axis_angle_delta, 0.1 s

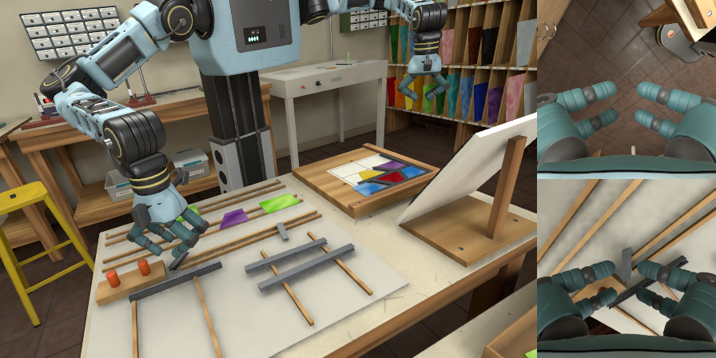R 358 -456 884, 1 0 -100, 82 57 1, 21, tips 19 -19 109, 19 19 109, -19 19 109, -19 -19 109. L 397 331 980, 0 0 -100, -86 -51 0, 20, tips 19 18 109, 19 -18 109, -19 -18 109, -19 18 109. Base. Camera 818 -554 1211, -74 52 -43, 62 77 -13

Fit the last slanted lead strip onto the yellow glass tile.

right position: 0.0 0.0 -0.3; rotation: -0.48 0.86 0.16 0.1; gripper: 2.1; thumb: 0.0 0.0 0.0; index: 0.0 0.0 0.0; middle: 0.0 0.0 0.0; ring: 0.0 0.1 -0.1
left position: 0.0 0.0 0.0; rotation: -1.00 0.06 -0.06 0.1; gripper: 2.0; thumb: 0.0 0.0 0.0; index: 0.0 0.0 0.0; middle: 0.0 0.0 0.0; ring: 0.0 0.0 0.0
base: 0.0 0.0 0.0
